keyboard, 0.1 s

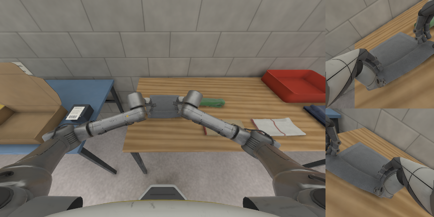R 103 579 490, -14 99 -4, -3 3 100, 26, tips 15 30 134, 25 72 135, 6 72 135, -11 72 132. L -85 580 480, 14 99 -4, -4 -3 -100, 26, tips 15 -29 134, 25 -72 135, 6 -71 135, -11 -72 131. Base. Head 0 49. Camera 644, 0 75 66, 100 0 0

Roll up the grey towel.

R> a1 f2 s2 i2 z4 thumb 0 -2 0 index 0 1 0 middle 0 2 0 ring 0 1 0 L> d2 f2 s1 i2 z4 thumb 0 1 0 index 0 -1 0 middle 0 -2 0 ring 0 -1 0
